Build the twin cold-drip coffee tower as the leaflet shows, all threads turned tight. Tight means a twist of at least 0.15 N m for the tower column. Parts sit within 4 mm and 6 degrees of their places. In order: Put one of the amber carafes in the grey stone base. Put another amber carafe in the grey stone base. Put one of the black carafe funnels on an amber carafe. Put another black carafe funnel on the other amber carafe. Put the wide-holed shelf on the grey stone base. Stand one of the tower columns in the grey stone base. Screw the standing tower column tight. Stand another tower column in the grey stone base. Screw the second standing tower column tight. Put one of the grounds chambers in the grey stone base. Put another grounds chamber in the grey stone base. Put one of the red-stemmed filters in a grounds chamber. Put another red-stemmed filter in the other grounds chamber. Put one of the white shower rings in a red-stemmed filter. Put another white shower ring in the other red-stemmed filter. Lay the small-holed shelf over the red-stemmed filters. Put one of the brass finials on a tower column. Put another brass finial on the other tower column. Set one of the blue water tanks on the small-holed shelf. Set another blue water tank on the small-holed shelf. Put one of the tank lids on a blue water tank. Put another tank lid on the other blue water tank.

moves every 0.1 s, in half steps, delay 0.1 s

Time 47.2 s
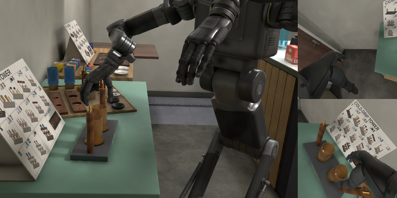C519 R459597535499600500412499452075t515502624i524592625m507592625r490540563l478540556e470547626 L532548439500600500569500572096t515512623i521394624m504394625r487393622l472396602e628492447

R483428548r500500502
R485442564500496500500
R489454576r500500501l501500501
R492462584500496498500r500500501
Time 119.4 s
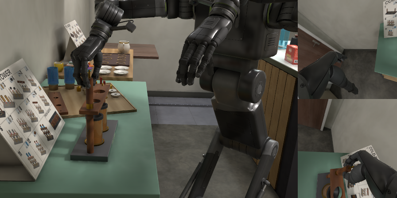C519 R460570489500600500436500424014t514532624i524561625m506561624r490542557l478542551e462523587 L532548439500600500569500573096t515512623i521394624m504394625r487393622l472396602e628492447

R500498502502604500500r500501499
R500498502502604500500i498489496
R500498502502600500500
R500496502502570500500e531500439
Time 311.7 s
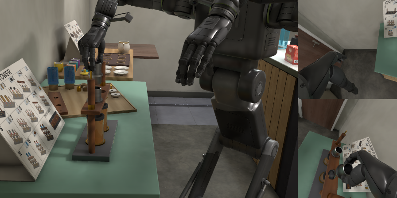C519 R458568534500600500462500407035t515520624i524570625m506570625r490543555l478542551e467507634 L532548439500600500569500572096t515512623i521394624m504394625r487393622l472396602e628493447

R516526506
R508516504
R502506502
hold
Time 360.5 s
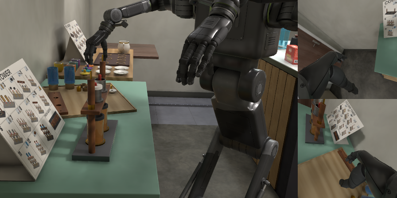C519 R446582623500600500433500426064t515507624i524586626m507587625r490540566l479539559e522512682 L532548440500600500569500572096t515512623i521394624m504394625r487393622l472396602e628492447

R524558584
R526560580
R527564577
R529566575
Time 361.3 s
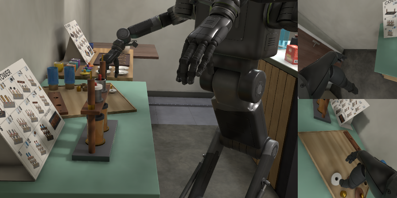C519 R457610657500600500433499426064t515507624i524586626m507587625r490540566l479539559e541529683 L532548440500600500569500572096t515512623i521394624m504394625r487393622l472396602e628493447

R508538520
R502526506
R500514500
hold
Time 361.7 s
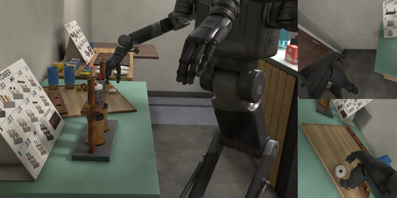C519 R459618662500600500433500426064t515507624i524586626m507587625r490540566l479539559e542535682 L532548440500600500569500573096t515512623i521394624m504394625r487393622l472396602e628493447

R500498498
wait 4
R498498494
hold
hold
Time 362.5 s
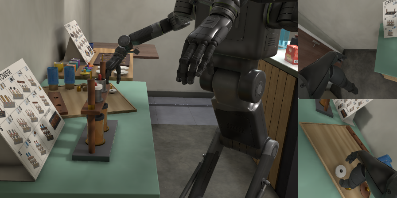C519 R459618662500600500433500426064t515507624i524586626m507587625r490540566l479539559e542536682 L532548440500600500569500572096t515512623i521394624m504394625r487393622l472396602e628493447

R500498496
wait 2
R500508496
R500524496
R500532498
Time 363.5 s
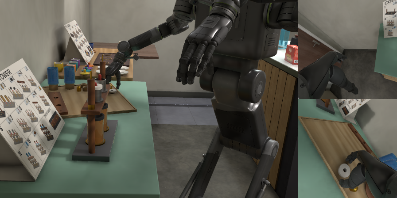C519 R459626661500600500433500426064t515507624i524586626m507587625r490540566l479539559e540541680 L532548440500600500569500572096t515512623i521394624m504394625r487393622l472396602e628493447

hold
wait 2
Rt500505500i500497500m500496500
Ri500496500m500495500
Rt500505500m500495500
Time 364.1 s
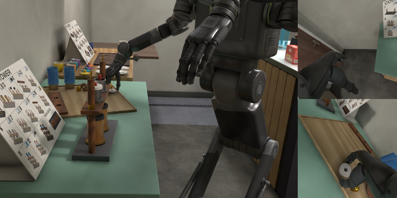C519 R459627661500600500433500426061t515509624i524585626m507585625r490540566l479539559e540542680 L532548440500600500569500572096t515512623i521394624m504394625r487393622l472396602e628493447

Rt500505500i500496500m500495500
Rt500505500i500496500m500495500
Ri500496500m500495500
Rt500504500i500495500m500495500
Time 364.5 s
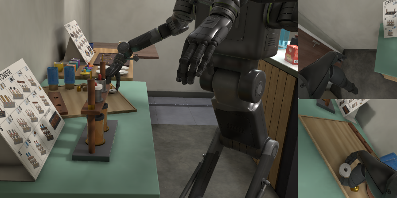C519 R459627661500600500433500426050t515515624i523580626m507578625r490540566l479539559e540541680 L532548440500600500569500572096t515512623i521394624m504394625r487393622l472396602e628493447

Rt500504500i500495500m500495500
Rt500504500i500494500m500495500
Rt500499500i500494500m499500500
Rt500502500i500498500m500499500
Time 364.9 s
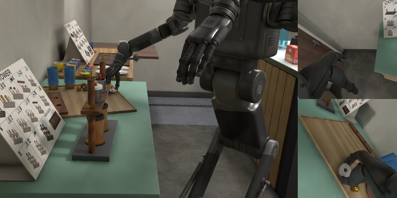C519 R459627661500600500433500426042t515517624i524574626m507573625r490540566l479539559e540542680 L532548440500600500569500572096t515512623i521394624m504394625r487393622l472396602e628493447

Rt500508499i500497499m500497499r500500499l500501499
Rt501515498i499495499m500494499r500500497l500500497
Rt501516497i499493498m500493498
R500492496t501516497i499492498m500492498r500500497l501500497
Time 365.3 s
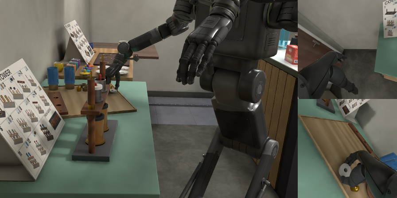C519 R459627661500600500433500426040t515518624i524574626m506573625r490540564l479539557e540542680 L532548440500600500569500572096t515512623i521394624m504394625r487393622l472396602e628493447

R498478490r500500497
R492464480500502500500r500500497l501501498
R483458462500504500500i499492499r500500497l500500498
R475454444500506500500
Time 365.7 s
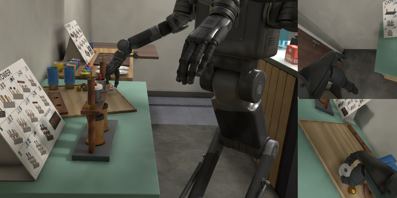C519 R457622659500600500432500427040t515518624i524573625m507573625r490540561l479540555e540539681 L532548440500600500569500572096t515512623i521394624m504394625r487393622l472396602e628493447

R467448427500508500500r500501497l500500498
R462444415500510500500
R460440411500510500500
R460440411500510500500t502515498r499501499l500501499e432436495
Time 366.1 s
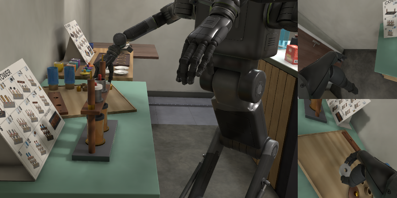C519 R450611643500600500428500431040t515519624i524574626m507573625r491541558l479540552e532528683 L532548440500600500569500573096t515512623i521394624m504394625r487393622l472396602e628493447

R460442409500510500500e434450489
R462442409500510500500e438468485
R462440411498510500500t501515497r500501499l500501499e446488483
R462440409498512500500e448502481
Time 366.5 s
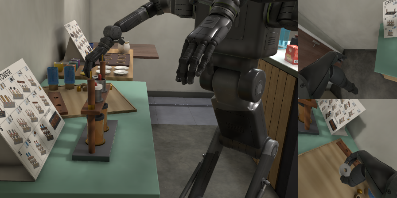C519 R442599624500600500423500436040t516518625i524573626m507572625r490541557l478541552e518516681 L532548439500600500569500572096t515512623i521394624m504394625r487393622l472396602e628492447

R464440409500512500500e444508477
R470440409500510500500e441508473
R478438406500510500500e441504471
R488438406500512500500e439502465
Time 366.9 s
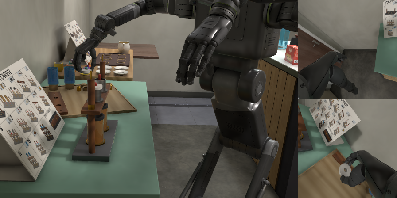C519 R434586604500600500418500442040t516518624i524573626m507572625r490542556l478541551e506517676 L532548439500600500569500572096t515512623i521394624m504394625r487393622l472396602e628493447

R500438404500512500500
R510440404500510500500
R522442404500510500500
R528442403500510500500
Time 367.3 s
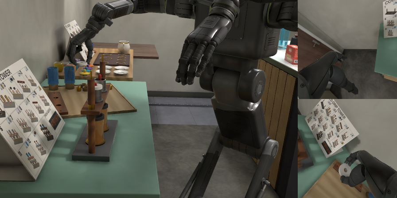C519 R435574584500600500414500449040t516518624i524573626m507572625r490542556l478541551e493517668 L532548439500600500569500573096t515512623i521394624m504394625r487393622l472396602e628493447

R532444407500510500500
R534444407500510500500
R534444407500510500500
R532446409500510500500
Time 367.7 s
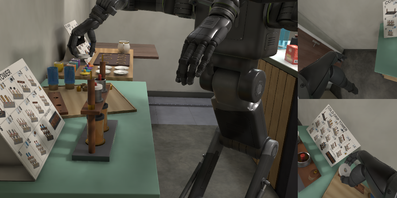C519 R441562564500600500410500456040t516518624i524573626m507572625r490542556l478541551e479514655 L532548439500600500569500573096t515512623i521394624m504394625r487393622l472396602e628493447

R530452417500508500500e450472417
R531458425500508500500e458470419
R533464431500508500500e466468421
R535478435500508500500
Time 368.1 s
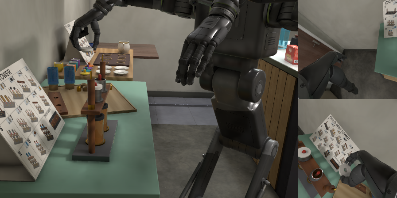C519 R448552546500600500407500462040t516518624i524573626m507572625r490542556l478541551e468508637 L532548439500600500569500572096t515512623i521394624m504394625r487393622l472396602e628492447

R541498441500508500500
R545524453500508500500
R544556475500506500500
R538570495
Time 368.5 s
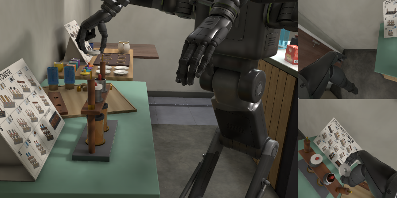C519 R456555534500600500405500468040t516518624i524573626m507572625r490542556l478541551e463505621 L532548439500600500569500573096t515512623i521394624m504394625r487393622l472396602e628493447

R526562504500502500500
R514544504
R506528502
R502514500
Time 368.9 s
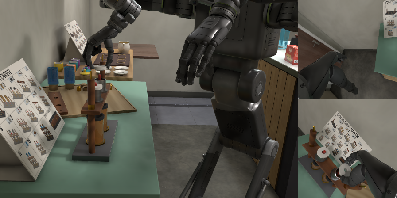C519 R461567535500600500405500469040t516518624i524573626m507572625r490542556l478541551e461510618 L532548439500600500569500572096t515512623i521394624m504394625r487393622l472396602e628493447

R500504500
hold
hold
hold
hold
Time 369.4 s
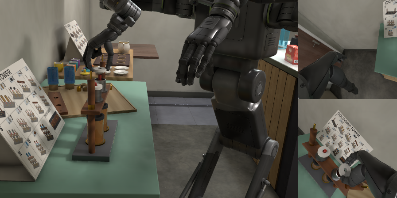C519 R461568534500600500405500469040t516518624i524573626m507572625r490542556l478541551e461511618 L532548439500600500569500572096t515512623i521394624m504394625r487393622l472396602e628493447

R502496504
R504498506
R504498504
hold
Rt500515497i500492499r500501499
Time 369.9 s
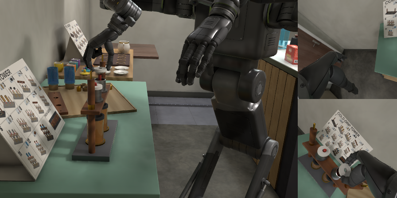C519 R461568535500600500405500469040t516518624i524573626m507572625r490542556l478541551e462511618 L532548439500600500569500572096t515512623i521394624m504394625r487393622l472396602e628493447

hold
hold
hold
hold
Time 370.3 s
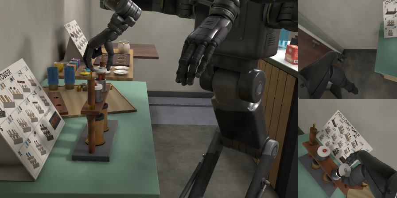C519 R461568535500600500405500469040t515518624i524573626m507572625r490543556l478541551e461511618 L532548439500600500569500572096t515512623i521394624m504394625r487393622l472396602e628493447

hold
R500504502
R500512504498500500500
R500518504
R502522502e498504498
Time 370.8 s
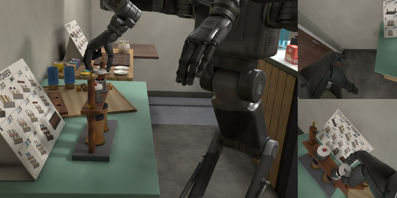C519 R461570535500600500405500469040t515518624i524573626m507572625r490543556l478541551e462511619 L532548439500600500569500573096t515512623i521394624m504394625r487393622l472396602e628493447

R502524500e498502494
R502522500500500500500
R502518502
R502510502
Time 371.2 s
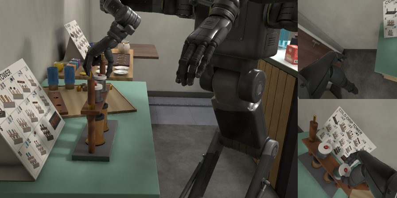C519 R461576535500600500405500469040t515518624i524573626m507572625r490543556l478541551e461513618 L532548439500600500569500573096t515512623i521394624m504394625r487393622l472396602e628493447

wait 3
Rt501508499i499496499m500496499
Rt500501500i500500501m500499500
Rt500499500i500501500m500501500
Rt500499500i500502500m500502500
Rt500498500i500502499m500502500
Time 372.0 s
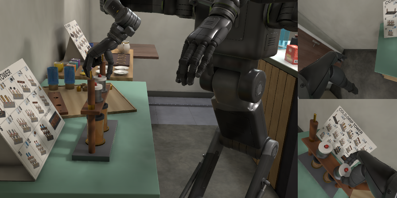C519 R461577535500600500405500469042t515517624i524574626m507573625r490543556l478541551e461513618 L532548439500600500569500572096t515512623i521394624m504394625r487393622l472396602e628493447

R502498502t500497500i500503500m500503500
R502486502t500493500i500508500m500508500r500499504l500499503
R502470502t500496500i500507500
R502450500i499504500r500498507l501498506
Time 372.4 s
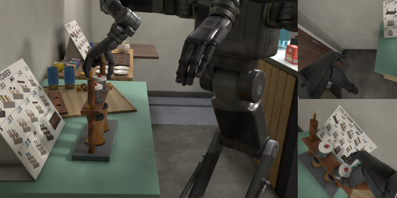C519 R461576535500600500405500469050t515513624i524579626m507578625r490542556l478541551e461513618 L532548439500600500569500572096t515512623i521394624m504394625r487393622l472396602e628493447

R502440500r500499504l500499504
R502446500r500500504l500500502
R502462500r500500502l500500502
R502476502r500500502l501499502
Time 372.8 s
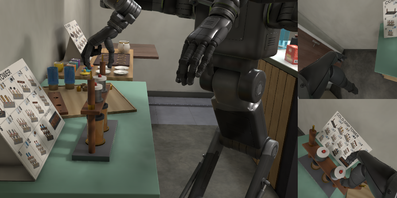C519 R461565535500600500405500469057t515511624i524583626m507583625r490541563l478540557e462510619 L532548439500600500569500572096t515512623i521394624m504394625r487393622l472396602e628493447

R502486502r500500502l501499502
R502492502r500500502
Rl500500501
hold
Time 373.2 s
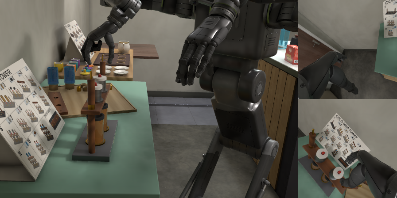C519 R461562535500600500405500469057t515511624i523583626m507583625r490541566l479539559e462509619 L532548439500600500569500573096t515512623i521394624m504394625r487393622l472396602e628493447

hold
Ri500501500m499499500
Rt500495501i498507501m499488496
Rt500486501i495515500m498470480
Rt500481499i494519498m499465461
Rt501483498i494515497m501477458
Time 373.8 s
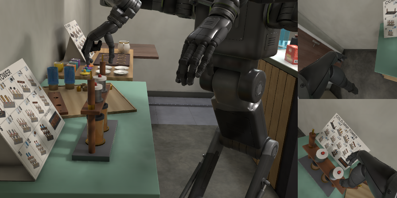C519 R461562535500600500405500469059t515505625i521591627m505567619r490541566l479539560e462509619 L532548439500600500569500572096t515512623i521394624m504394625r487393622l472396602e628493447

Rm501491472
Rm501499489
Rm500499496
Rm500500498
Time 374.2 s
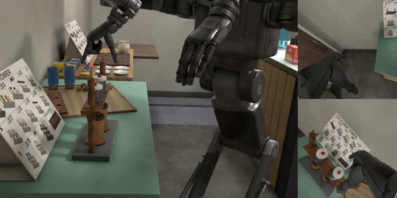C519 R461562535500600500405500469072t516488623i516606624m506544577r490541566l479539560e462509619 L532548439500600500569500572096t515512623i521394624m504394625r487393622l472396602e628493447

R500498510500504500500t500504501i500498500
R499498528500510500500t500503501i500497501
R495498556500520500500
R490500584500530500500t499500500e517504564
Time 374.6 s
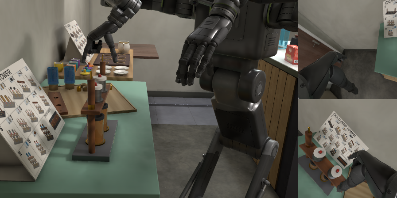C519 R460562539500600500403500474068t516491624i515604624m506544575r490541566l479539560e462509621 L532548439500600500569500572096t515512623i521394624m504394625r487393622l472396602e628493447

R484504598500536500500e523506574
R476510600500538500500e529508573
R470518595502538500500
R464524591502540500500
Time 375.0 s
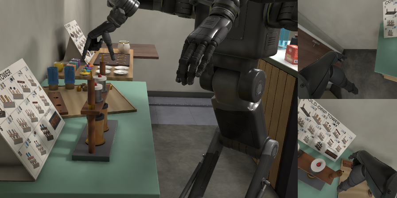C519 R456564560500600499400500501068t515491624i515603625m506544575r490541566l479539560e467510636 L532548439500600500569500572096t515512623i521394624m504394625r487393622l472396602e628492447

R458530587502540500500
R452538583500538500500
R448542579500538500500
R444544579502540500500
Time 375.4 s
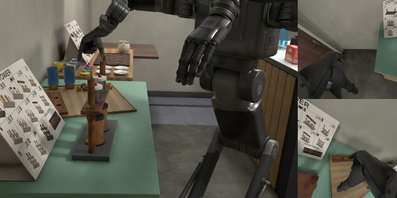C519 R446572578501600499405501530068t515491624i515603625m506544575r490541566l479539560e474514649 L532548439500600500569500572096t515512623i521394624m504394625r487393622l472396602e628493447

R441546573502538502500
R439548567500538502500
R439552563500540500500
R439556557500540500500
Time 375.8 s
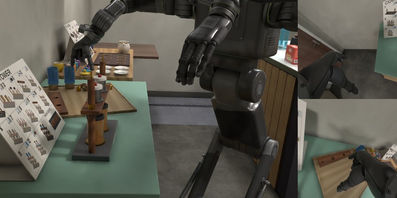C519 R432583594501600499417501556068t515491624i515603625m506544575r490541566l479539560e477515653 L532548439500600500569500572096t515512623i521394624m504394625r487393622l472396602e628493447

R437560547502538502500
R433564541502538502500
R433568535500538502500e465510447
R433572529500538502500e463510435
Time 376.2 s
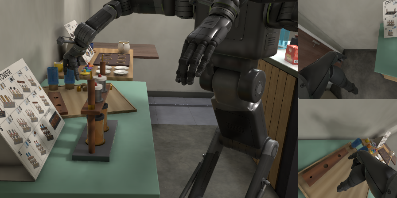C519 R418597605501600500437501578068t515491624i515603625m506544575r490541566l479539560e473517648 L532548439500600500569500572096t515512623i521394624m504394625r487393622l472396602e628493447

R434566523500536502500
R442562519500534500500
R456556515500526500500
R472548509500516502500
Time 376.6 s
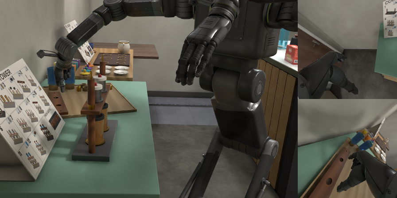C519 R404612610501600499460501592068t515491624i515603625m506544575r490541566l479539560e466521633 L532548439500600500569500573096t515512623i521394624m504394625r487393622l472396602e628493447

R488536504
R498522502500502502500
R502510500
hold
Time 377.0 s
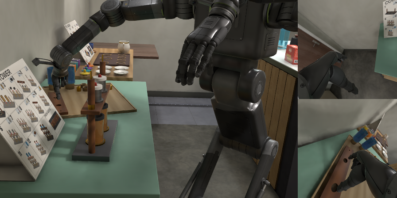C519 R401619611500600500465500594068t515491624i515603625m506544575r490541566l479539560e464527625 L532548439500600500569500572096t515512623i521394624m504394625r487393622l472396602e628493447

hold
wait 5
R504496500
hold
hold
